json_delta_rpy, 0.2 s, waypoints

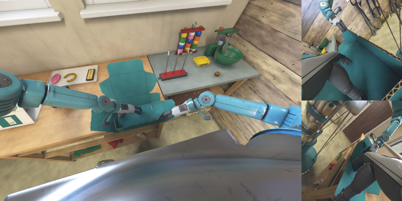R 313 -220 34, 20 10 -98, 3 99 11, 96, tips 15 -12 123, 21 105 125, 4 106 125. L 401 32 14, 12 -1 -99, -1 100 -1, 96, tips 15 13 122, 21 -106 124, 3 -112 124. Base. Head -15 57. Camera 101 -18 609, 52 -14 -84, -27 -96 0

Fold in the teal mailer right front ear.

{"right": {"position": {"x": 24.1, "y": 20.4, "z": 3.5}, "rotation": {"roll": -0.2, "pitch": 1.7, "yaw": -0.5}, "thumb": {"thumb_x": 0.0, "thumb_y": 0.0, "thumb_z": 0.4}, "index": {"index_x": 0.1, "index_y": 0.4, "index_z": -0.2}, "middle": {"middle_x": -0.1, "middle_y": 0.0, "middle_z": 0.1}}, "left": {"position": {"x": -1.2, "y": 1.5, "z": -11.8}, "rotation": {"roll": 1.4, "pitch": 0.7, "yaw": 0.0}, "grip": 0.96, "thumb": {"thumb_x": 1.2, "thumb_y": -5.0, "thumb_z": 1.1}, "index": {"index_x": 0.0, "index_y": 0.4, "index_z": -0.2}, "middle": {"middle_x": 0.3, "middle_y": -0.5, "middle_z": 0.7}}}
